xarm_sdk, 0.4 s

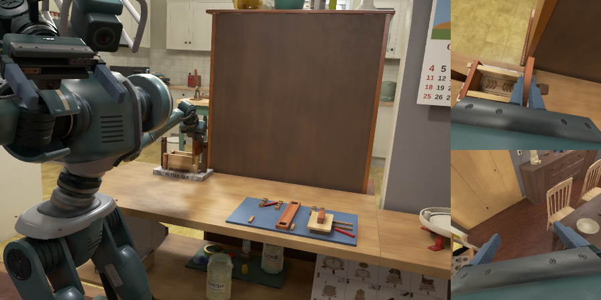R 325 -408 1271, 80 -34 -50, -40 -91 -2, 110. L 5 753 968, 0 64 -77, 100 0 0, 11. Base. Camera 686 -831 1324, -32 92 -22, 94 34 5
right.set_servo_cartesian([325.1, -407.7, 1271.4, -177.8, -60.2, -25.8])
right.set_gripper_position(850)
left.set_servo_cartesian([4.9, 752.6, 968.2, 179.9, -39.9, 90.3])
left.set_gripper_position(87)
base.move(0.0, 0.0, 0.0)

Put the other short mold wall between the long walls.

left.set_servo_cartesian([4.7, 752.0, 957.4, 179.9, -39.9, 90.8])
left.set_gripper_position(2)
base.move(0.0, -0.1, 0.0)
